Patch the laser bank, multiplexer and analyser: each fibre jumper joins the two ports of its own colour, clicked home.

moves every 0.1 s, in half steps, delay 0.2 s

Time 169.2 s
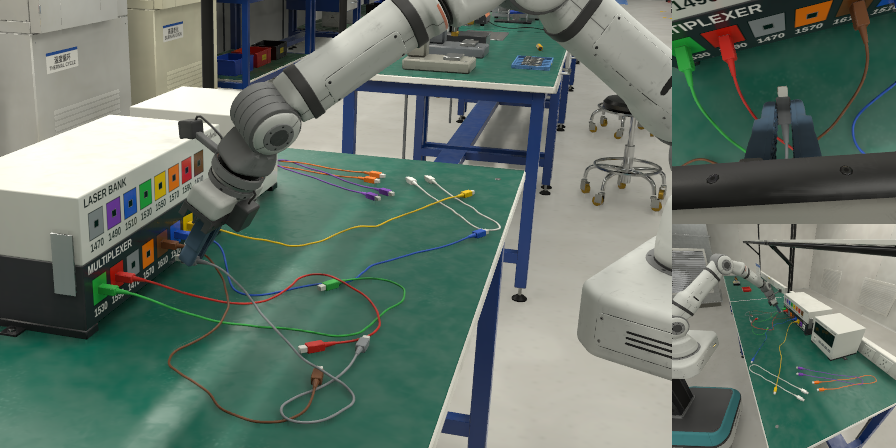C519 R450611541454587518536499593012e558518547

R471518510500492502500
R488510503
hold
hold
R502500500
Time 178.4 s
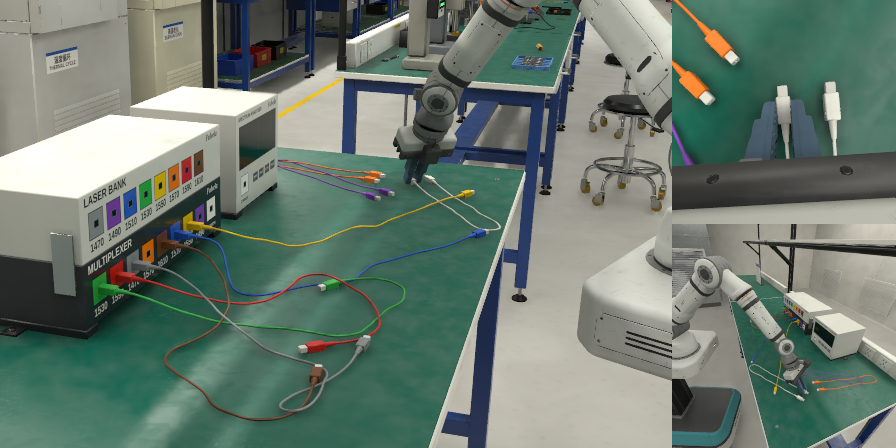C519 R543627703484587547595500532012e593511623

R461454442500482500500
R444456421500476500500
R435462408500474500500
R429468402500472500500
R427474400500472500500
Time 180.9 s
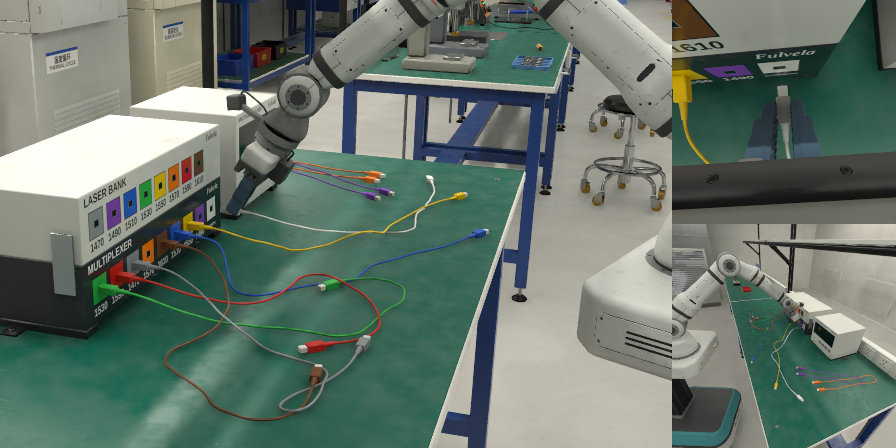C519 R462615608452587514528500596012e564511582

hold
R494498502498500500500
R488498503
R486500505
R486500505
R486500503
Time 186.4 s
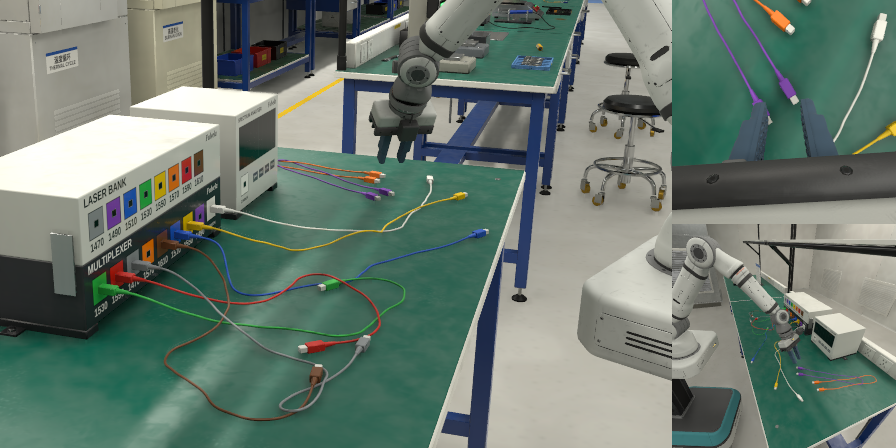C519 R534611680489587548598500521029e592498605

R574524578502530500500
R561526565500524498500
R547526553500518498500
R528524534500512500500
R513518519
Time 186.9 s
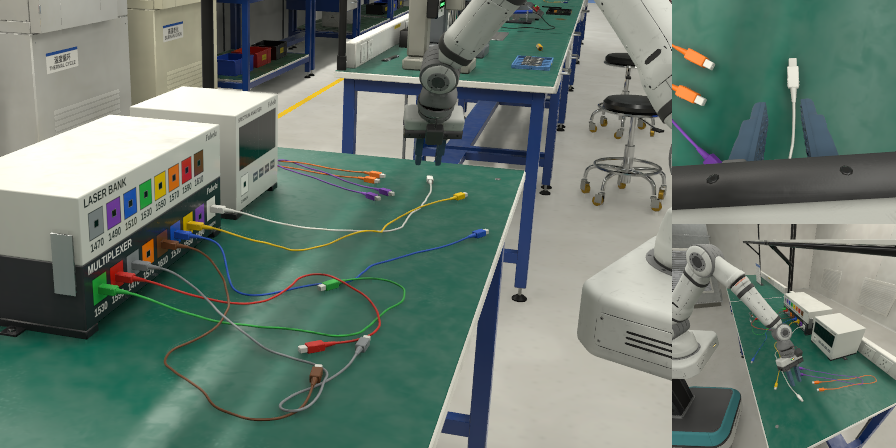C519 R552618700502587550600500497029e595504617

R504510506
hold
hold
hold
hold
R497504510
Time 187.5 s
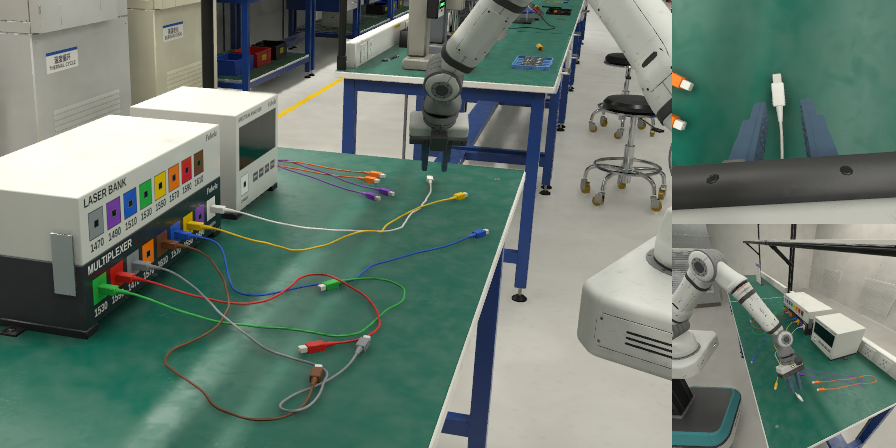C519 R554620702503587550600500494029e594506619

R495512522
R495526524
R497532516
R500526508502500500500
R500516504
R500508500
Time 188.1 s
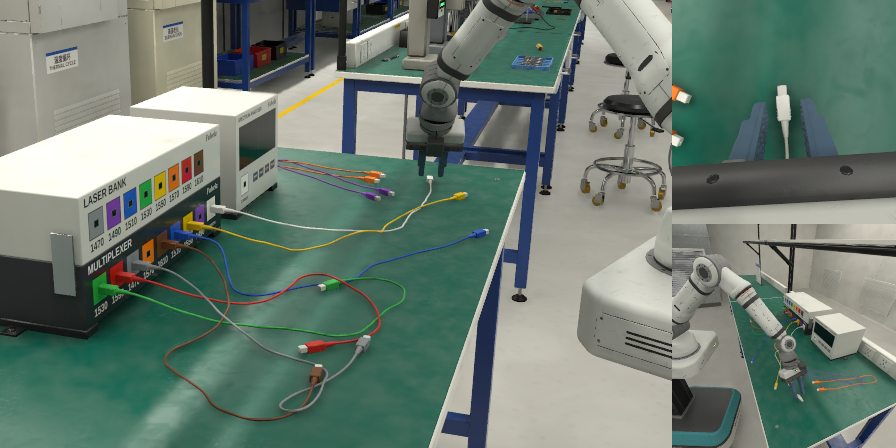C519 R553626706503587550600500494029e592512624

hold
hold
R500500500500500500472
R500500500
hold
hold
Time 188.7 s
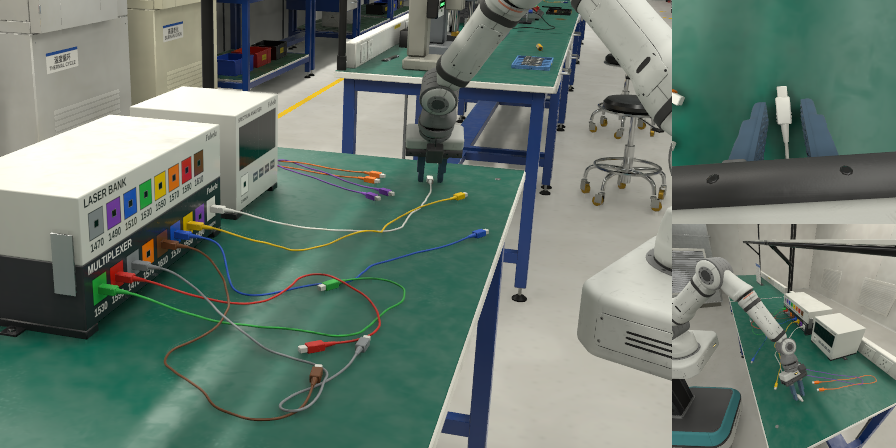C519 R553627707503586550600500494025e592512624

hold
hold
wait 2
R496486496500496500500
R491472489500492500500
R476458471500482500500
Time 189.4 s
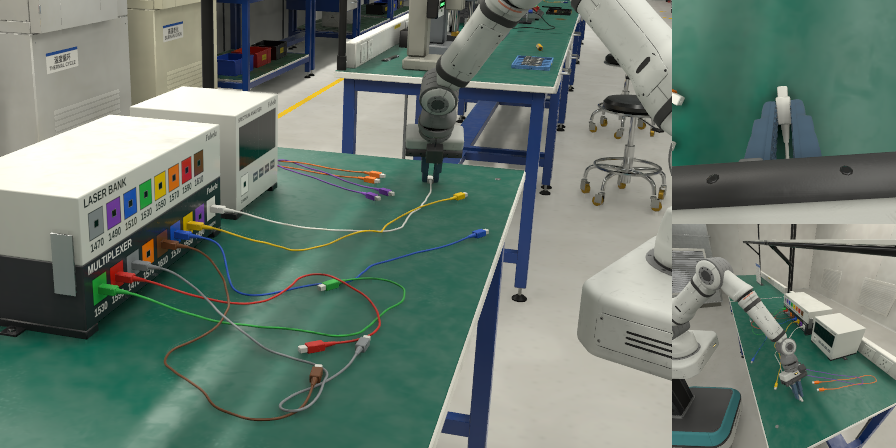C519 R552627707503586550600500495012e592512624

R457452450500472500500
R436452430500462500500
R424458418500458500500
R418468414500456500500
R417474411498456500500
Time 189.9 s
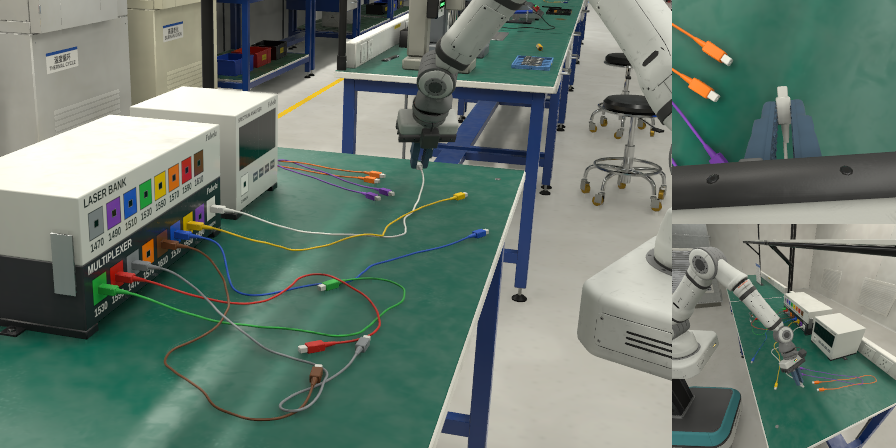C519 R541616694490586550598500519012e593502612

R414480413498456500500
R414484413500456502500
R414486413500456502500
R412490413500456500500
R410494413500458500500
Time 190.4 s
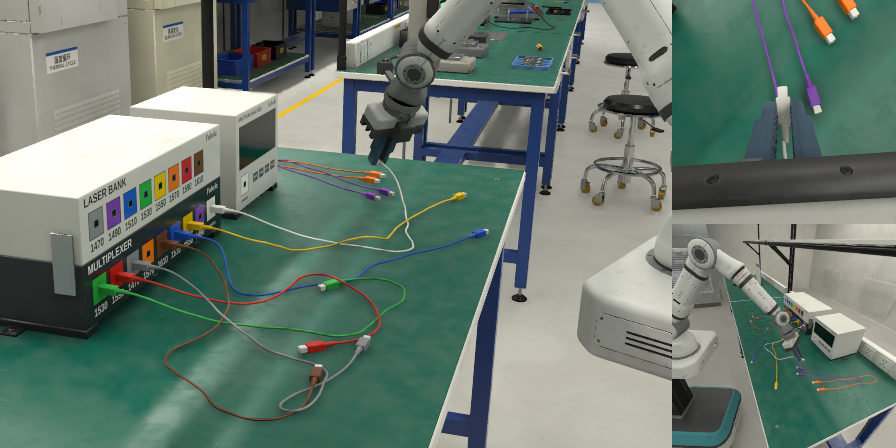C519 R519610670471586542582500557012e589498601

R410496415500458500500
R410500417498458500500
R408504419498458500500
R406510425500460502500
R408514431500464502500
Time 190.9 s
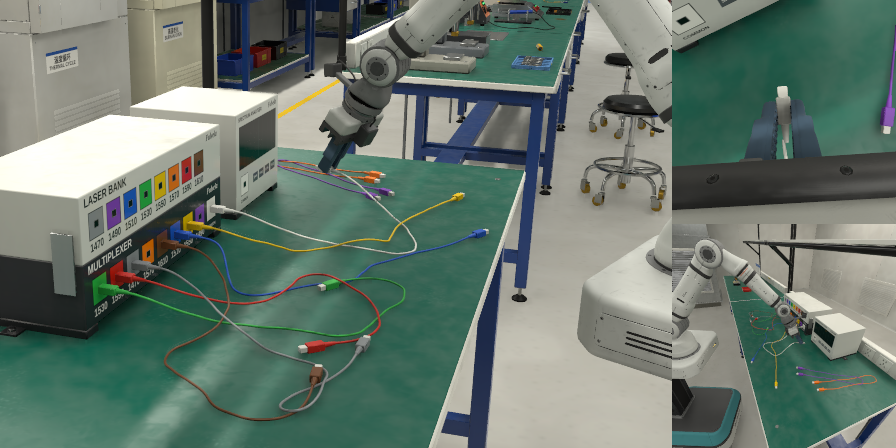C519 R494609647458587527554500584012e581500595

R419518448500472500500
R434522466500480500500
R455520484500488500500
R474516495500494500500
R490508499
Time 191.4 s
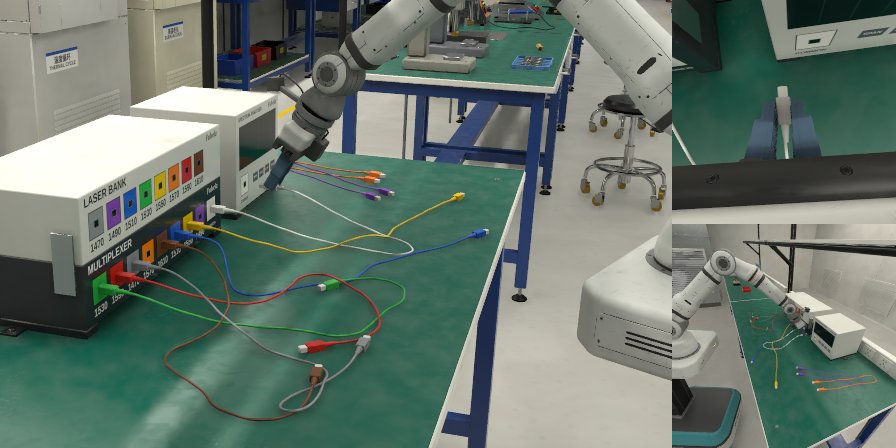C519 R473613633452587515530500595012e570510593

R498502502500500502500
hold
hold
hold
hold
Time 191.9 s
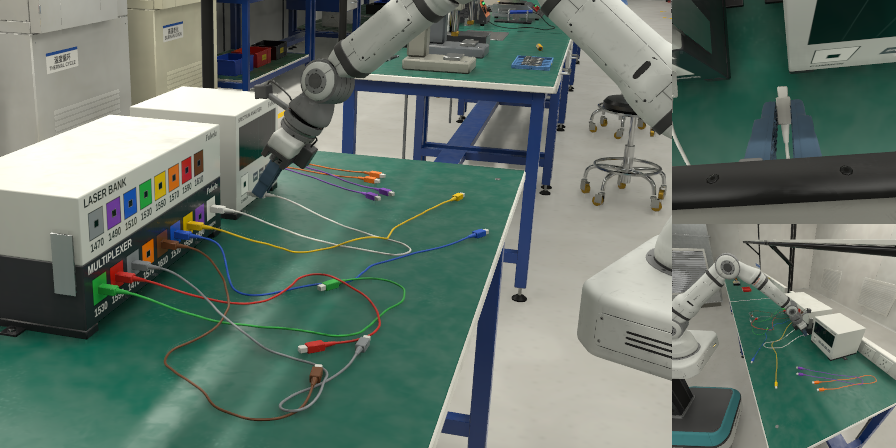C519 R471615632451586514528501596012e569511594

R500498508
R501498514
R503500520
R503502522500498500500
R503500524
R503500526
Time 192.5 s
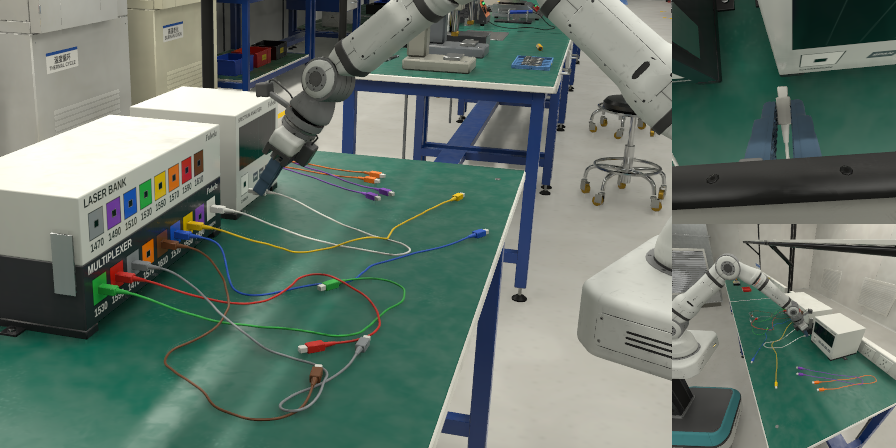C519 R471615636451586514528501596012e569512596

R503498526
R501500526
R497500524
R493500522
R487500515
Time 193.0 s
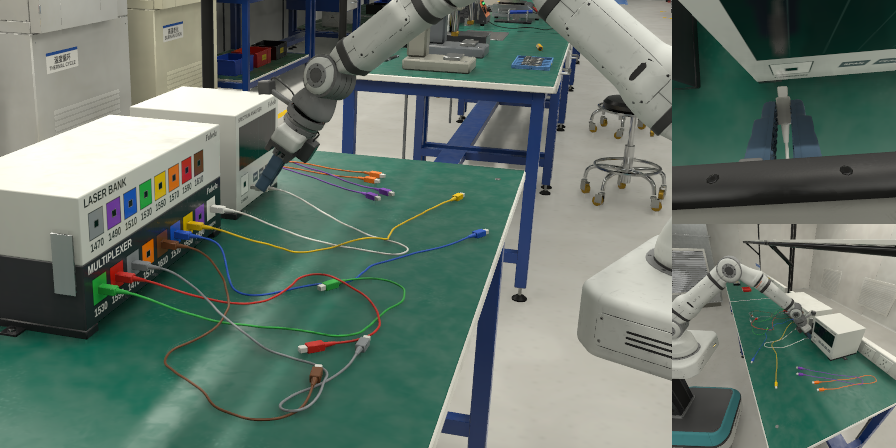C519 R471615643451586513528501596012e569514600

R483498509
R486498503
R490500501
hold
R492500502
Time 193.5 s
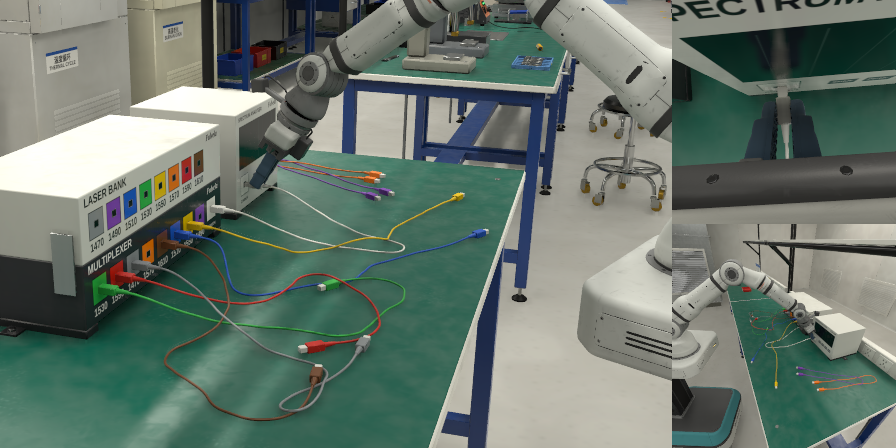C519 R468615646452587513528501596012e567517601

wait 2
R496500500
R500500500
R504500500
R508500498
R512500499
R510498499
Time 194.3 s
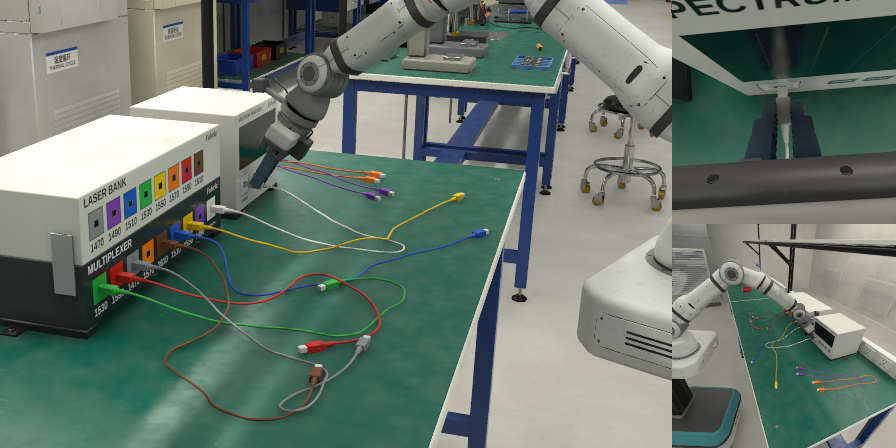C519 R469615646451586513528501596012e568516601

R506498498
hold
hold
hold
R496498500500498498500
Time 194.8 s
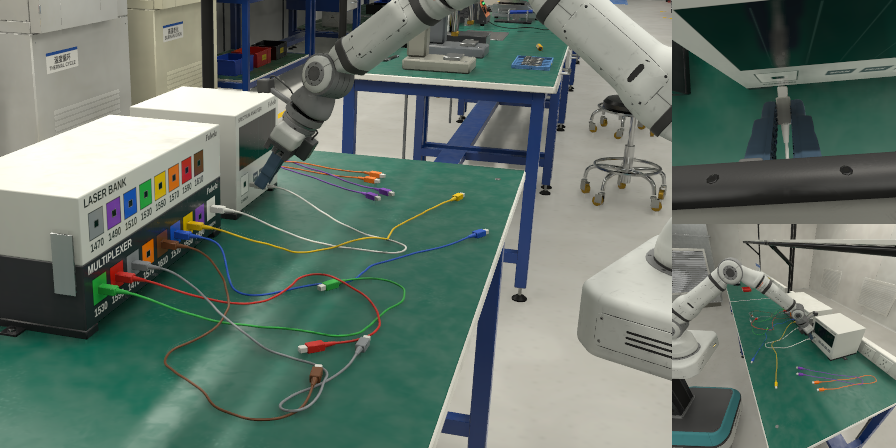C519 R471615645451586513528501596012e569515601

R492498500
R488500499498500500500
R488498501
R490500501
R494500502
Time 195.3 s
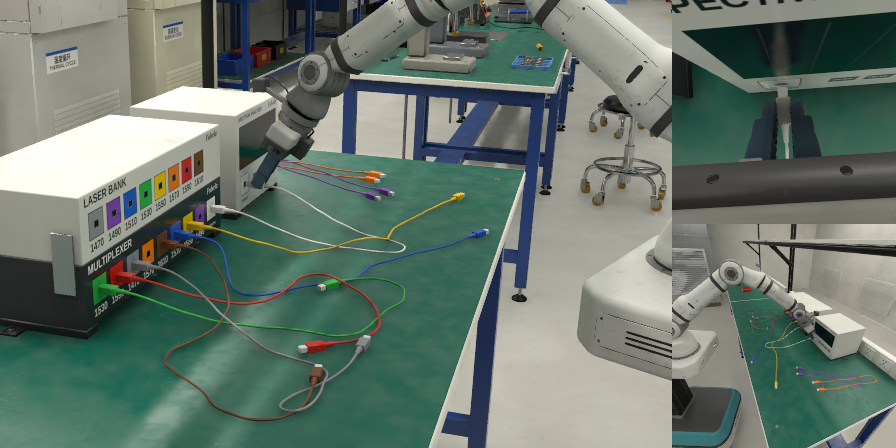C519 R468615645452587512527501596012e567516601

hold
hold
R492500504
R486500507
R481502509
R477502509
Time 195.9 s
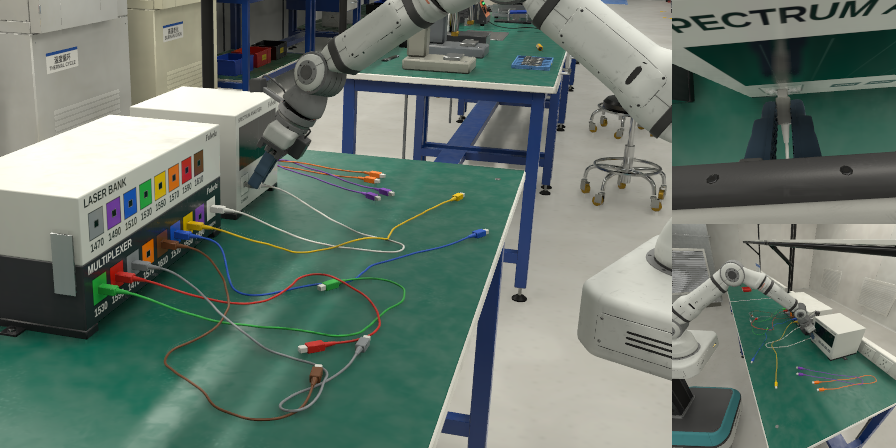C519 R467615646452587512527502596012e566518601

hold
hold
R492502506
R498500504
R502500502
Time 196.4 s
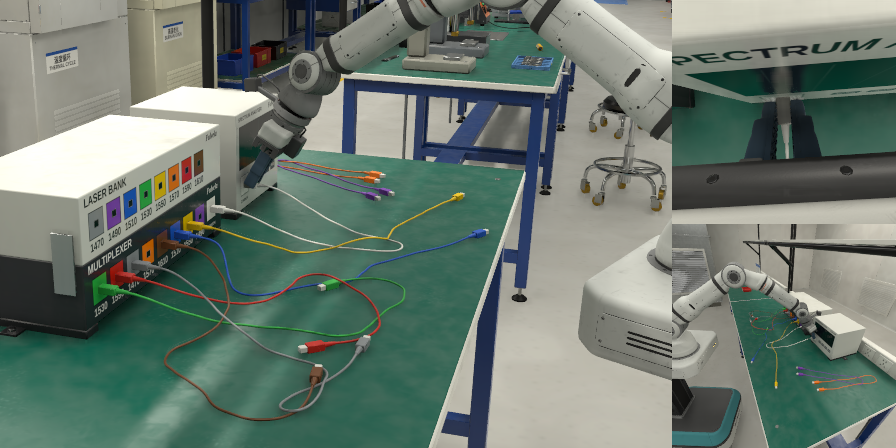C519 R466615646453587512527502596012e565519602

R504498502
hold
hold
R504498502500500500517
hold
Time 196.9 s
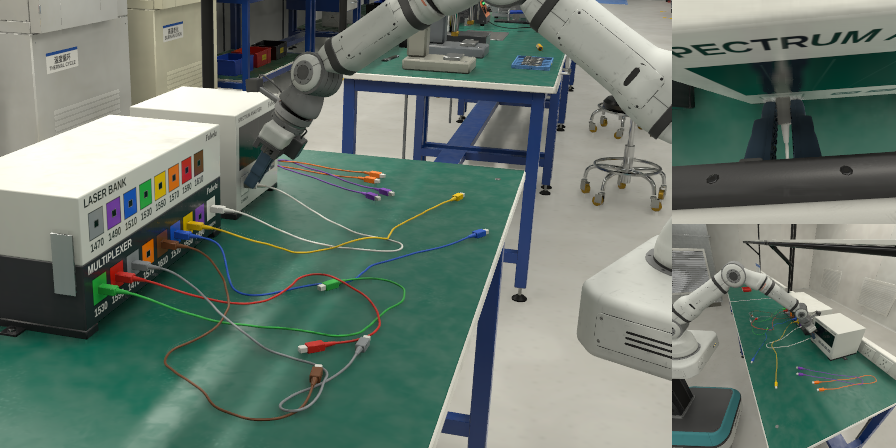C519 R466615646452587512527502596012e566518601

hold
hold
hold
hold
hold
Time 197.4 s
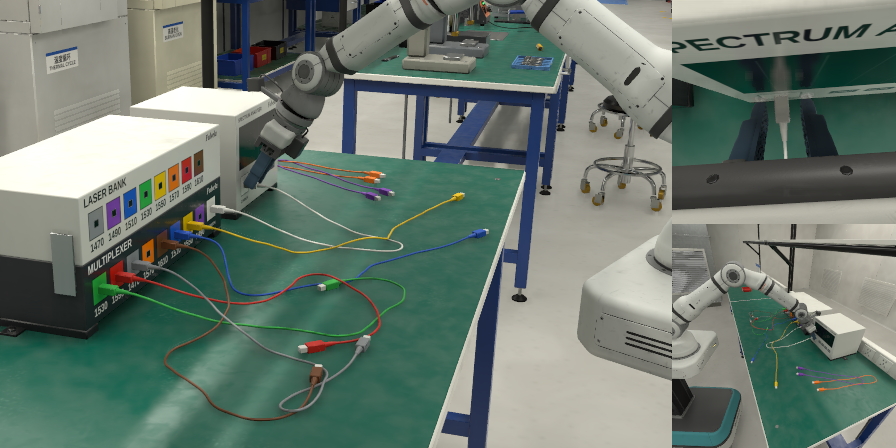C519 R466615646452587512527502596029e566518602

hold
R508488500500494498504
R520478503500486498500
R535472512500470498500
R549472523500452498500
R558476533500438498500
R562482539500432500500
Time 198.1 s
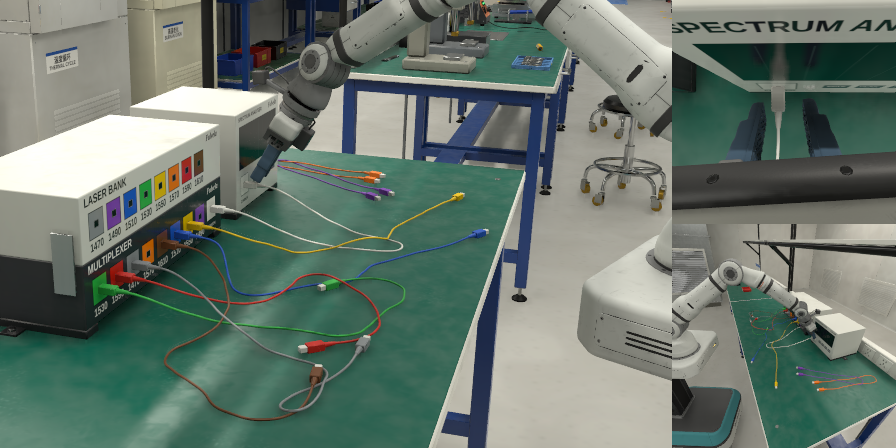C519 R472610648452587504511501599033e571514605

R564490541500428498500
R564496543502426498500
R564498545502426498500
R564502545502428498500
R564506543502428498500
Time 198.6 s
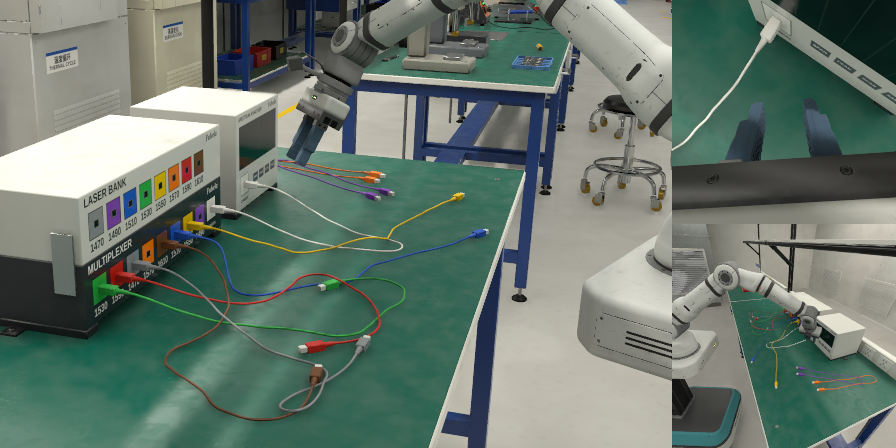C519 R489607659460588475448501585033e577520619

R564508543502428498500
R562510543502428498500
R562512545502428500500
R564516543502426500500
R564518543502428498500
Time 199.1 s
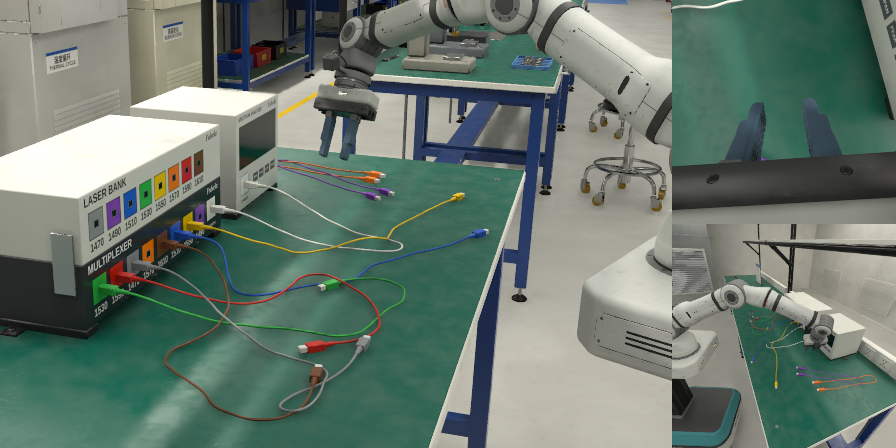C519 R506608671485589457406500534033e576538632

R562522541502430498500
R560528539502432500500
R552532533500442500500
R541532524500454500500
R527530511502470500500
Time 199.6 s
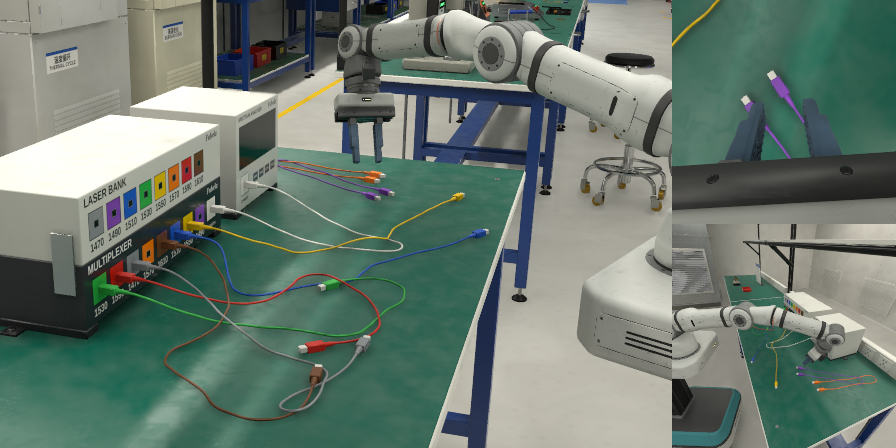C519 R522614683513590458405500470033e575557638

R516522503502484500500
R506512498
hold
hold
R500498500
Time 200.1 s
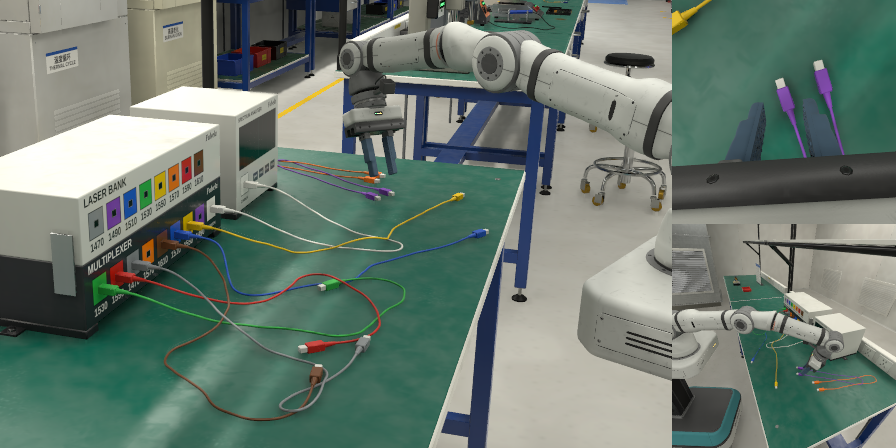C519 R527621686521590461412500452033e575556638

hold
R500500500500502500503
R502504494500508500500
R505510490500516500500
R505522488500520500500
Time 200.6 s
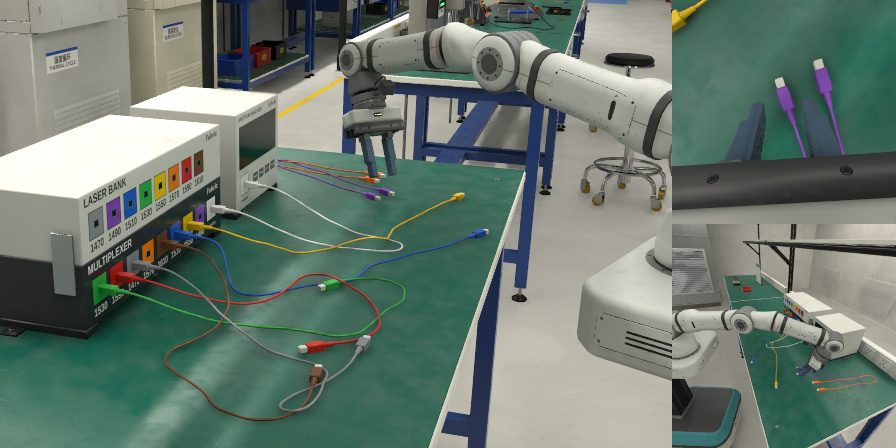C519 R527621686521590461412500453034e575555638

R502530492500516500500
R500528496498508500500
R500518498500504500500
hold
R502502500500500500500
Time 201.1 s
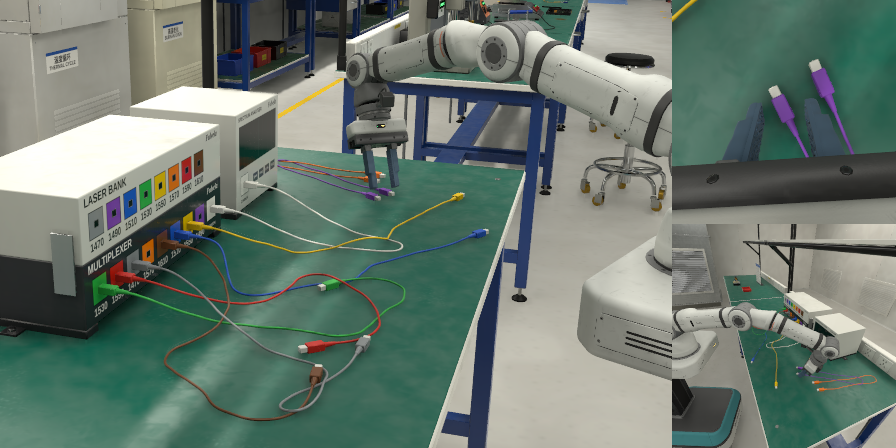C519 R528627683516589458407500464036e576553638

hold
R500500500500500500465
hold
hold
hold
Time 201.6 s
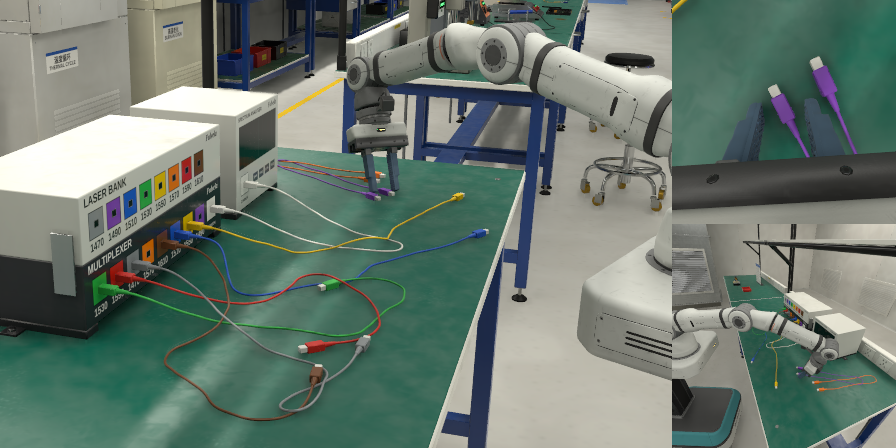C519 R528627683516590459406500465036e576553638

hold
hold
hold
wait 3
R500484498500504500500
R498468496500510500500
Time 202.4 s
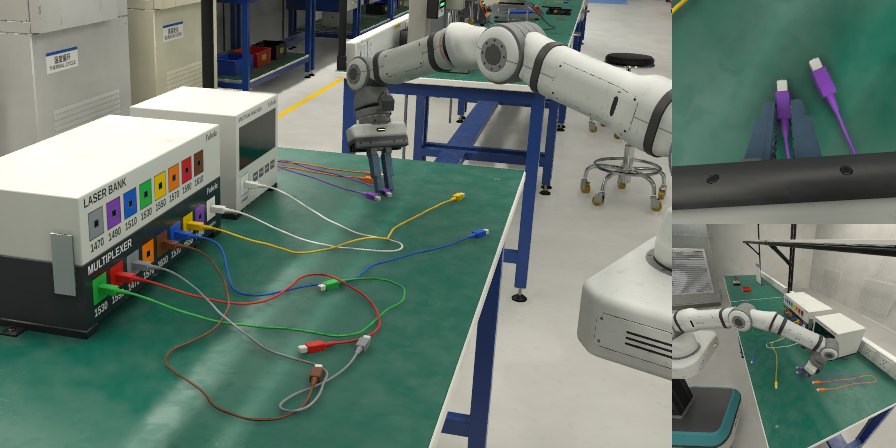C519 R528627683516590459406500465012e576553638

R489444481500522500500
R476430463500536500500
R461428438500552500500
R448440417500566500500
R439454403500570502500
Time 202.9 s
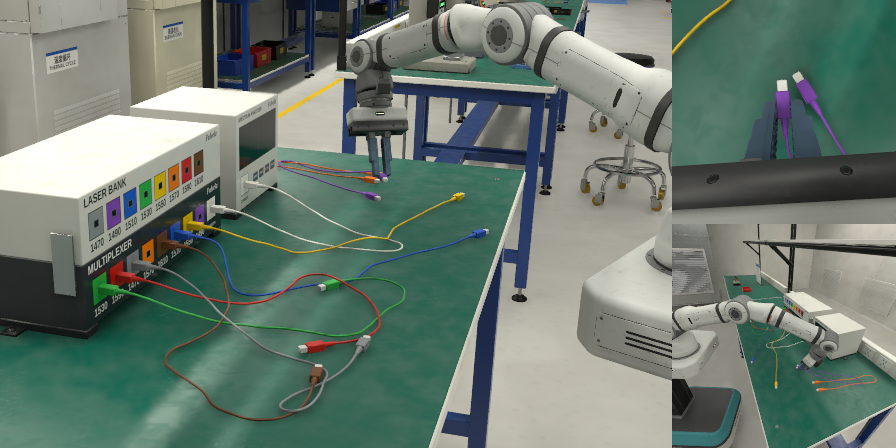C519 R524615678507590457401501485012e579536633

R437466399500570502500
R435478398500572500500
R433484396498572500500
R435488396498570500500
R437490399500568500500
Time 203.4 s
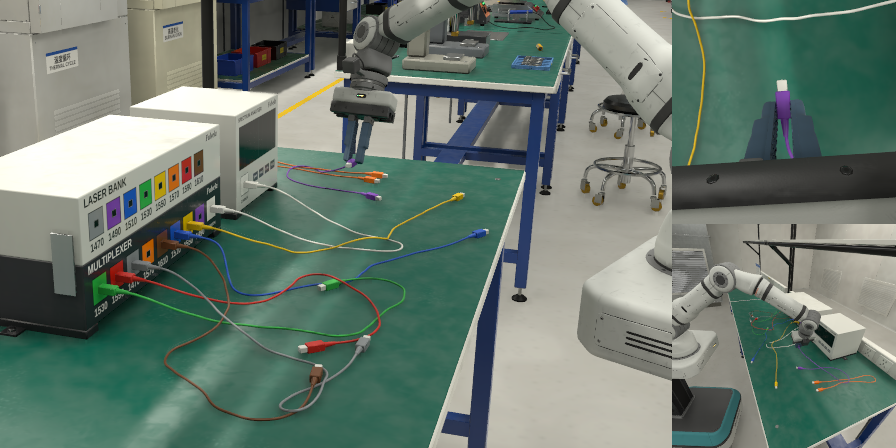C519 R508606651479590462413500549012e582511614

R435492398500568500500
R433494398500568500500
R433496400500566500500
R433500404500564502500
R435506412500560502500
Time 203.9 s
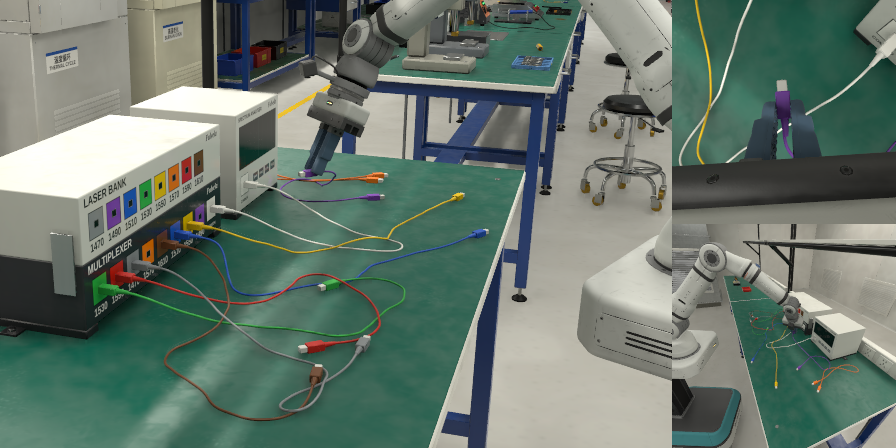C519 R490604623460590482460500592012e581500593

R434510422500556502500
R430518432498550500500
R425526438498546500500
R430534458498536502500
R439538477500526502500
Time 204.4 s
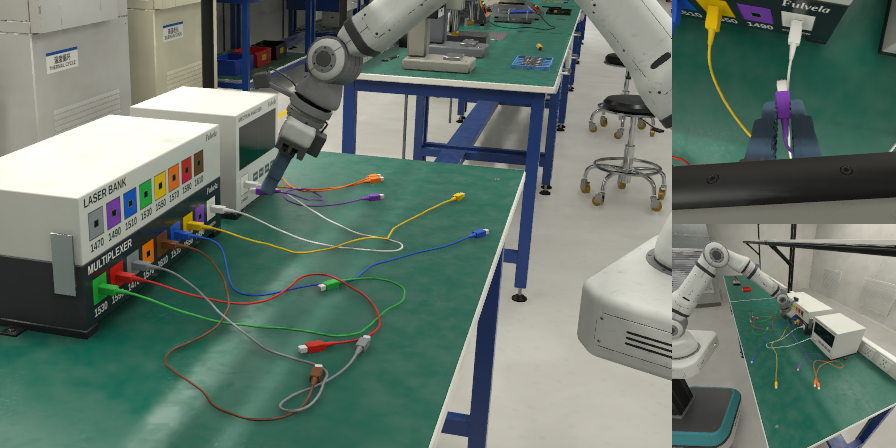C519 R472607601457590505511500599012e571504579

R456532494
R472524501500506500500
R488510503
R496502502
hold
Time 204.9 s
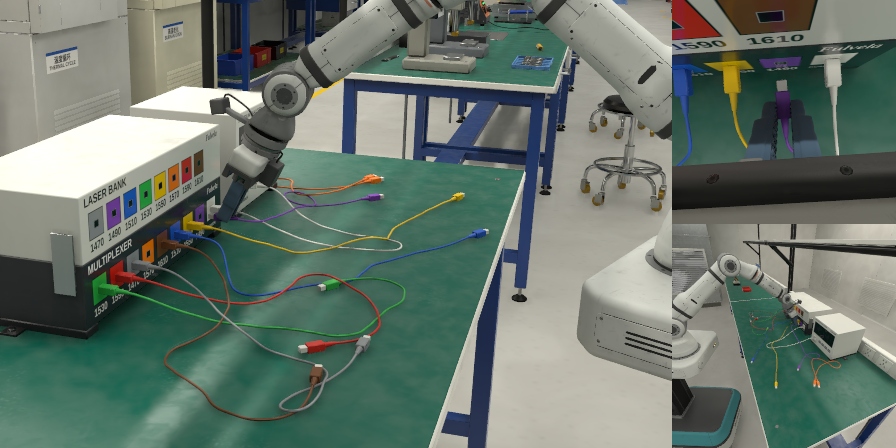C519 R459615597458590512527500596012e561513577

hold
R500500500
hold
R496500502498502500500
R492498504
R490500503
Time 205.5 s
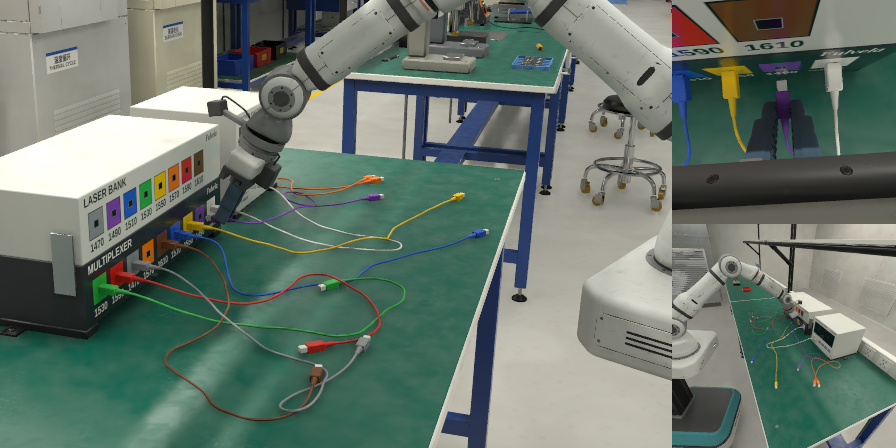C519 R459615597458590512528500596012e561513577

R490500503
R490500503
R490498503
R490498503
R488500505
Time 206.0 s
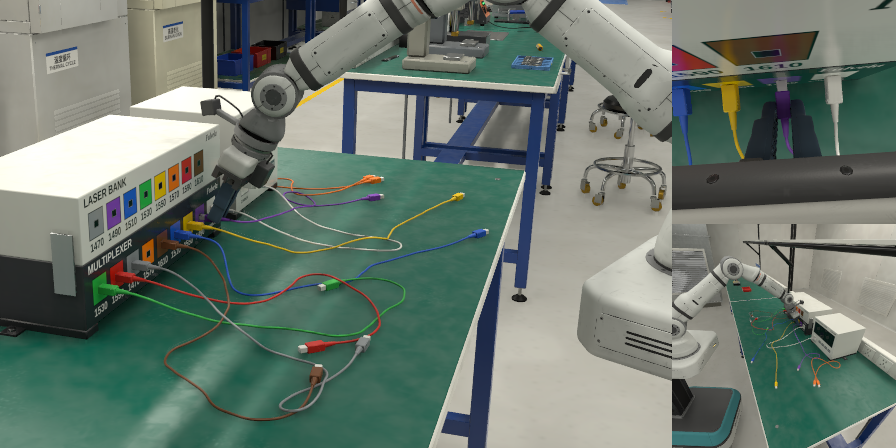C519 R456615598458590511528501596012e560516577

R486500505
R482502507
R479502509
R482504507
hold
